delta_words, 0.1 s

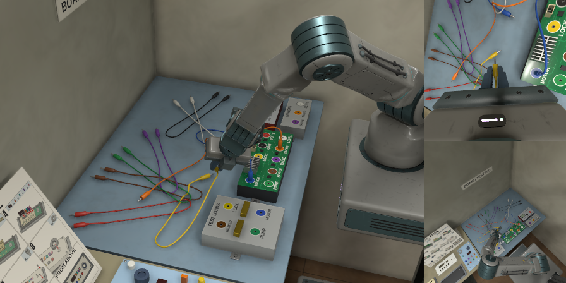R 26 919 1164, -26 86 45, 96 24 11, 11. Base. Camera 1008, 1 58 81, 100 -1 0

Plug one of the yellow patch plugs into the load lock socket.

R left 2 up 15 near 12 tipnear 9 cw 3 tipleft 3 close 11 B500500500
